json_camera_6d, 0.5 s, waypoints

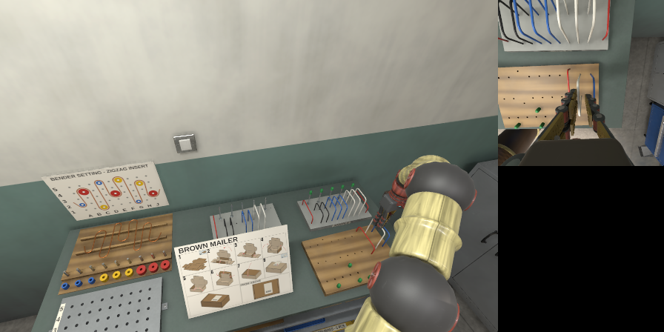R 573 250 1032, 0 74 67, 97 -17 19, 17. Base. Camera 1898, 0 -74 -67
{"arm": {"position": [0.573, 0.250, 1.032], "rotation": [-0.249, -0.646, 0.721, 0.968, -0.167, 0.185], "gripper": 0.017}, "base": [0.000, 0.000, 0.000]}

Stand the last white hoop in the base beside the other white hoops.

{"arm": {"position": [0.573, 0.251, 1.032], "rotation": [-0.249, -0.646, 0.721, 0.968, -0.167, 0.185], "gripper": 0.000}, "base": [0.000, 0.000, 0.000]}
